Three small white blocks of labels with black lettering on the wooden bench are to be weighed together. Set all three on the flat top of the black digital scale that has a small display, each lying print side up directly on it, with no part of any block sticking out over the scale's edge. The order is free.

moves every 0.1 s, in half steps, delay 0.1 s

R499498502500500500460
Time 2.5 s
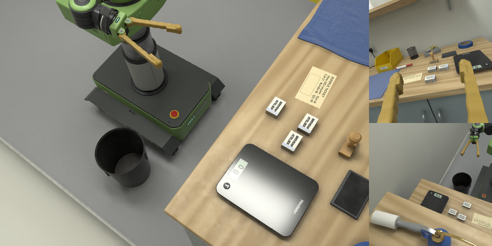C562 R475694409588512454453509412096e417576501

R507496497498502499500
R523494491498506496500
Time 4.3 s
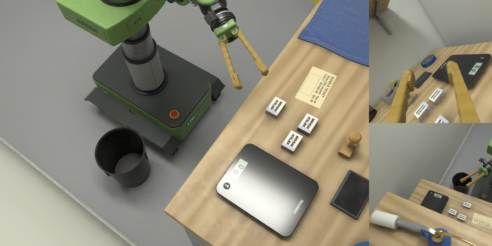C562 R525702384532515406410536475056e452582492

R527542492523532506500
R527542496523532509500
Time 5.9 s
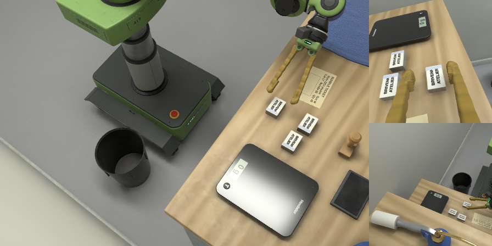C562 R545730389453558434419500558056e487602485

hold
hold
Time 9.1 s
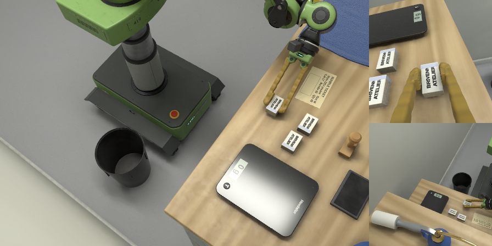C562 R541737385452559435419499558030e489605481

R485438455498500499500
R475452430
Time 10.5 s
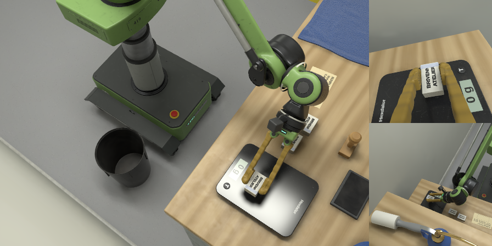C562 R521727323452559435419499559030e476611456

R495518489
R498508499
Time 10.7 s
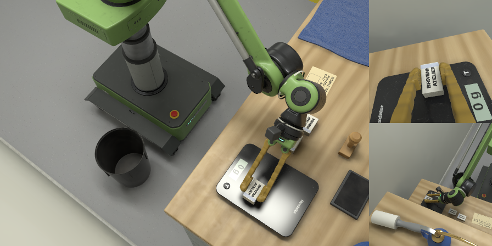C562 R520730320452559435419500559030e477614454

hold
hold
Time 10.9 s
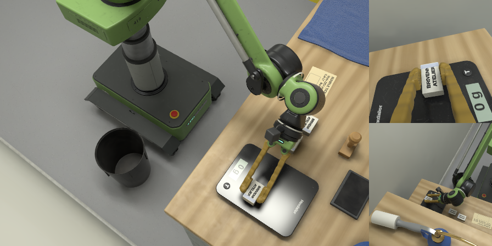C562 R520731320452559435419500559030e477614453

R500510500
R501522498
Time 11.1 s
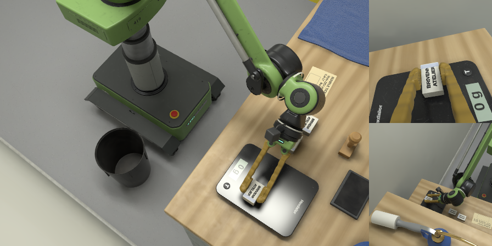C562 R520731320453559435419500559030e477614453

R501522498
R500516500
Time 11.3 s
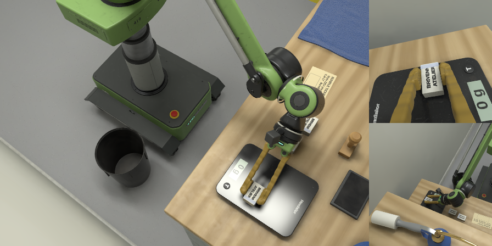C562 R521734320452559434419500558030e478616452

R499508502
hold
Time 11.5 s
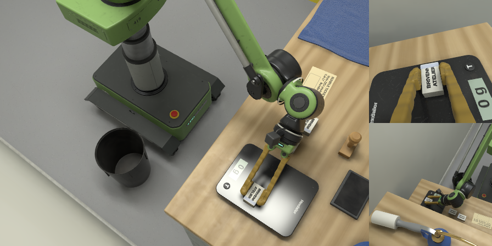C562 R521736320452559434419500558030e479617451

hold
R499500502501500498525
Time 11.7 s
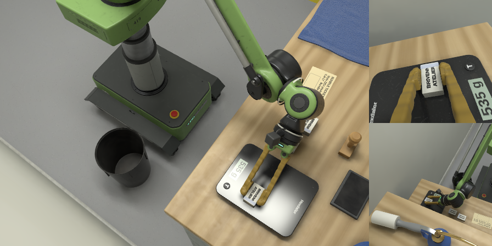C562 R521736320452559435419499558030e479617451

hold
hold
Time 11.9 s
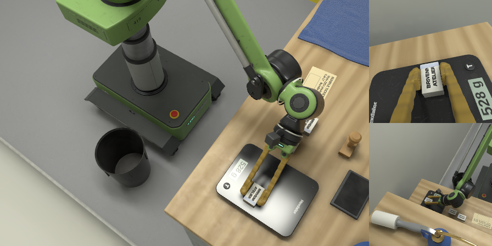C562 R521736320453559435419499558034e479617451

hold
hold
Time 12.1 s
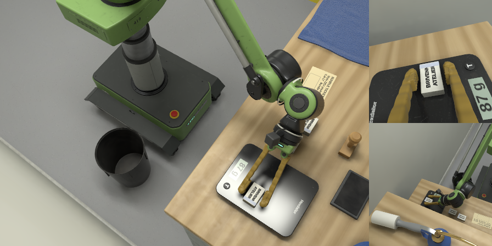C562 R521736320453559435419500558050e479617451

hold
R501488503
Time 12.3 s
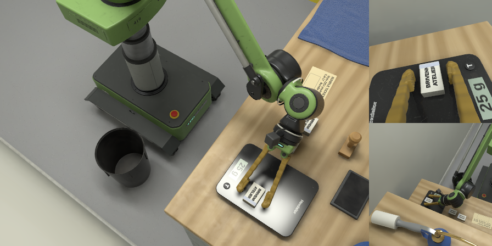C562 R521736320453559435419500558056e479617451

R503472507
R512456518
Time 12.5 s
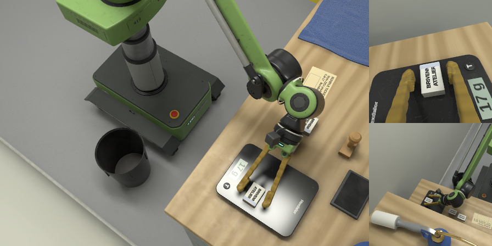C562 R521735320453559435419500558056e478617451

R526446537
R544454559497500501500
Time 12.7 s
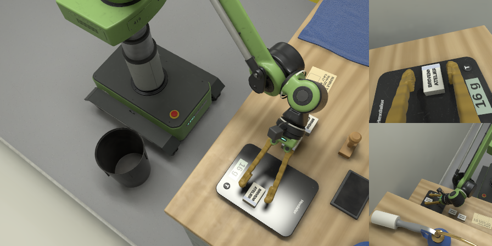C562 R523730323453560435419500558056e478614454

R557472576
R566490584498500503500
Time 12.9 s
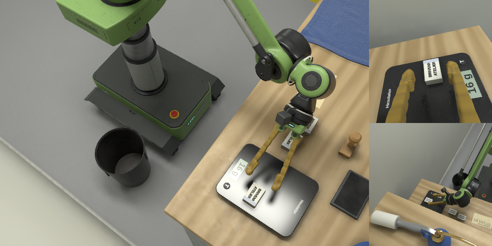C562 R528726330453559434419500558056e478611458

R567500587498500503500
R568504588
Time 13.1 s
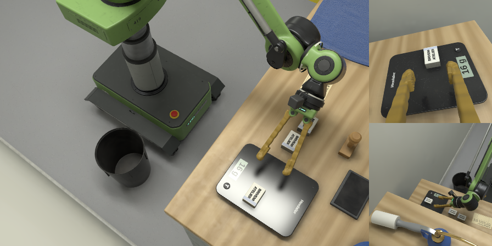C562 R536725339452558434419500558056e481610462

R568506588499500502500
R567506587499500502500
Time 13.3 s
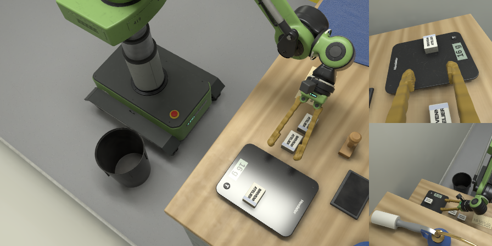C562 R543726349452557433419500558056e485610467

R567506587499500502500
R564504583497500501500
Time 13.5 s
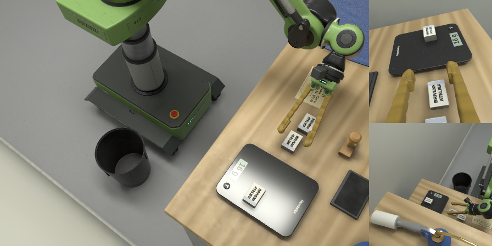C562 R551727358452556432418500558056e489611470

R558504574
R546504561
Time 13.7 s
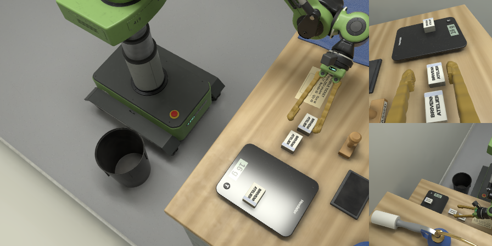C562 R558727367452555432418500557056e493611474

R531502543
R517500524
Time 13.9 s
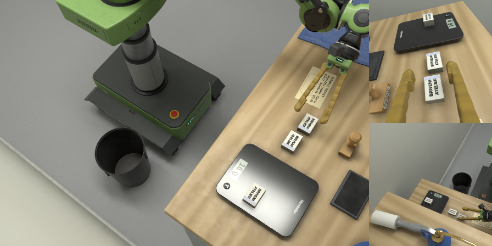C562 R562728373452555432418500558056e496612477

hold
R499498502
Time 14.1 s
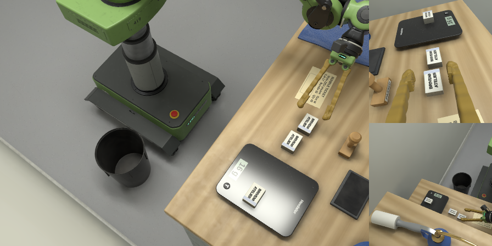C562 R564728375452555432418500558056e497613478

hold
hold
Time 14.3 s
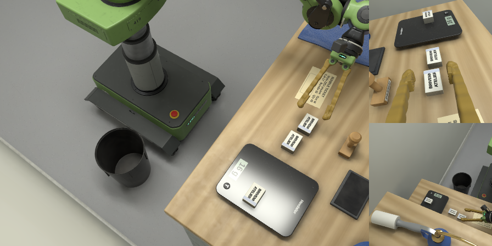C562 R564728374452555432418500558056e497613478

R495508497
R491520492499502502500
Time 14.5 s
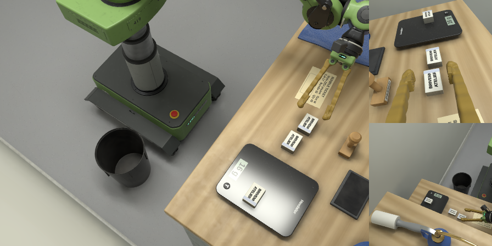C562 R564728374452555432418500558056e497613478

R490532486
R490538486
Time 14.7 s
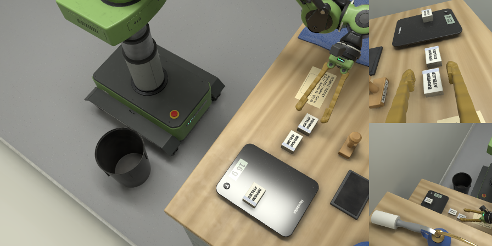C562 R563732373451555432419500558056e498614477

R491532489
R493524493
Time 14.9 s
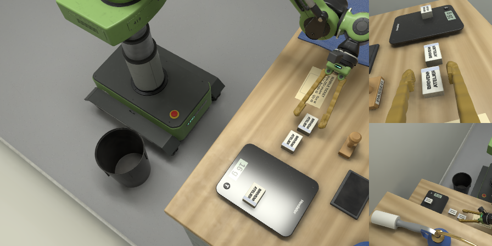C562 R562736371451554432419500558056e499617475

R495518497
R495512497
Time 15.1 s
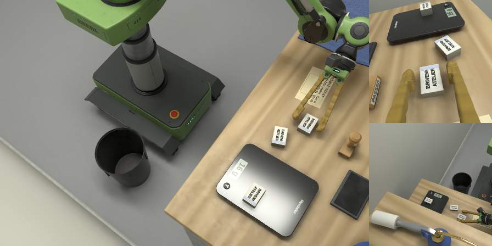C562 R561739371451554432419500558056e500618474

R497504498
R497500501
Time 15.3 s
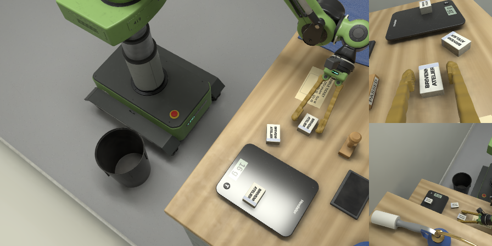C562 R561740370451554432419500558056e501619474

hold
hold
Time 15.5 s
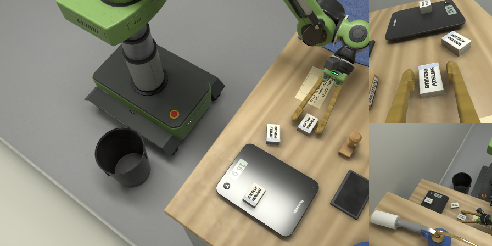C562 R561740370451554432419500558056e501619473

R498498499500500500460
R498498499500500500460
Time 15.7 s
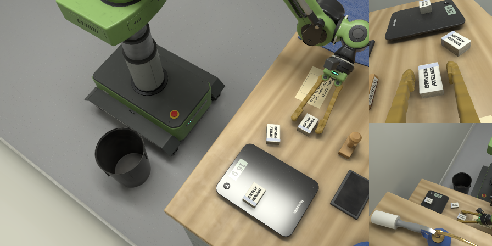C562 R561740370451555432419500558056e501619473

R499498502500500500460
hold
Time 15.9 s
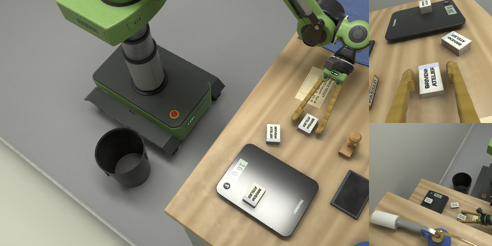C562 R561740370451555432419500558054e501619473

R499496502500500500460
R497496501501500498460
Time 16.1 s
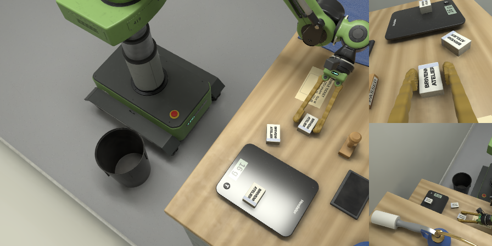C562 R561740370451554432419500558044e501619473

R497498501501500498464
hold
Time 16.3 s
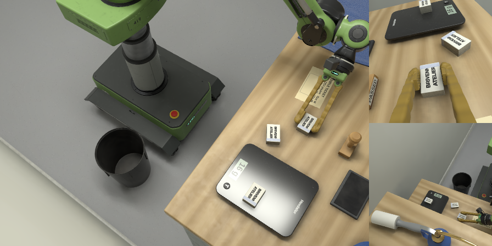C562 R561740370451555432419500558034e500619473

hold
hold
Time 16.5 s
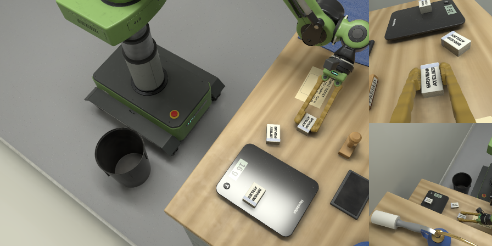C562 R561740370451555432419500558031e500619473

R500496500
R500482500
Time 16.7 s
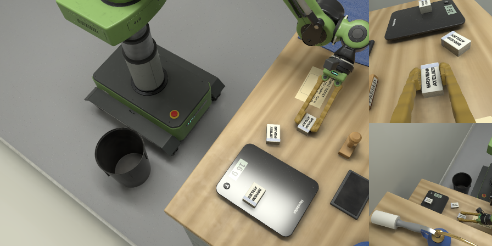C562 R561740370451555432419500558031e500619473

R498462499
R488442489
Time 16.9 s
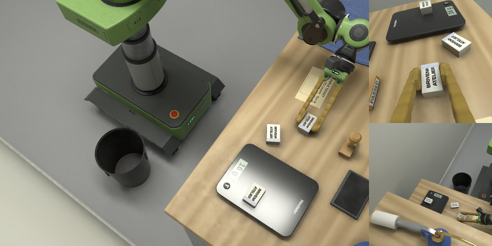C562 R561738370451555432419500558030e500618474

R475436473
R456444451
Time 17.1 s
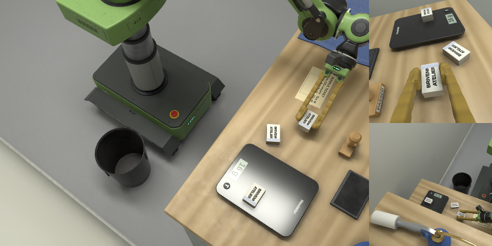C562 R560731368451555433419500559030e497615475

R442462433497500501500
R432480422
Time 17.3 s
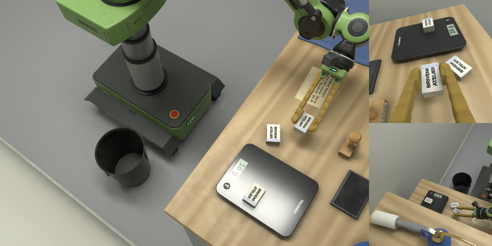C562 R554726362451556433419500559030e493612474

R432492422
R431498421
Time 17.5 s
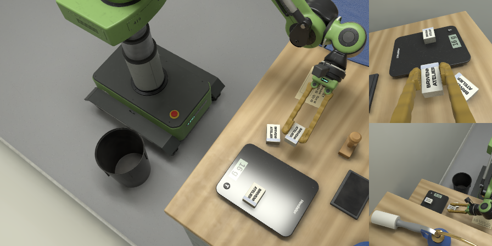C562 R547725354451555433419500559030e489610471

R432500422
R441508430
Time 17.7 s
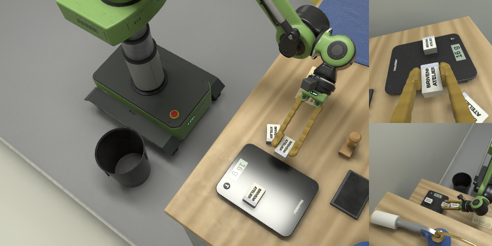C562 R541725347451555433419500559030e486610467

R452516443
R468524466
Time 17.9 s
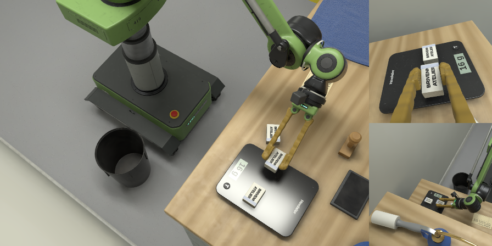C562 R533727338451555433419500559030e483611463

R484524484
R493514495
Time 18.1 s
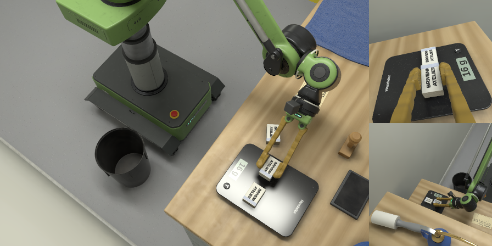C562 R531730335451555432419500559030e483613460

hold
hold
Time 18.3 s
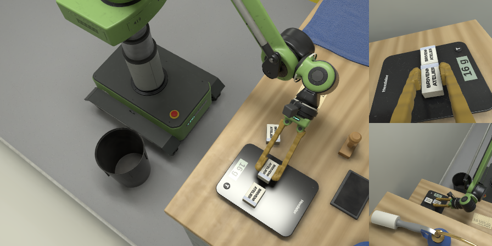C562 R530731334451555432419500559030e483614459

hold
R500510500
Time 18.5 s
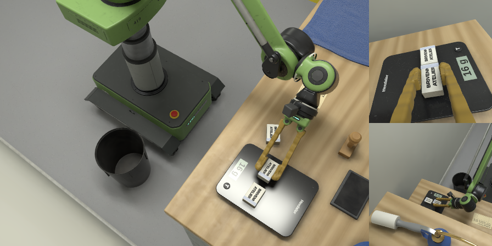C562 R530731334451555432419500559030e483614459

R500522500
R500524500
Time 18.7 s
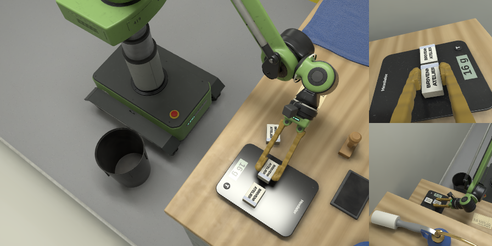C562 R531733334451555432419500559030e483614459

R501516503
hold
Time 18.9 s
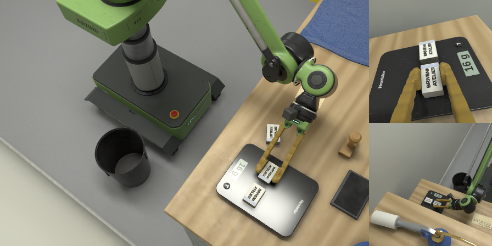C562 R531735334451554432419500559030e484616458

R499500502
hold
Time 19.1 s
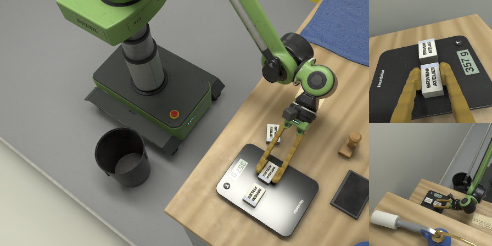C562 R531736334451555432419500559030e485616458

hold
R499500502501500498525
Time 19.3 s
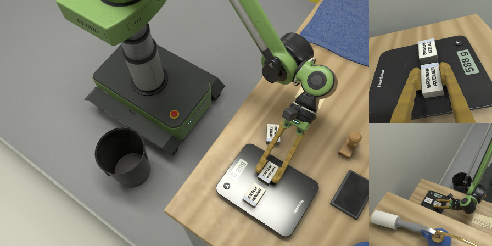C562 R531736334451554432419500559030e485616458

hold
R499500502500500500500
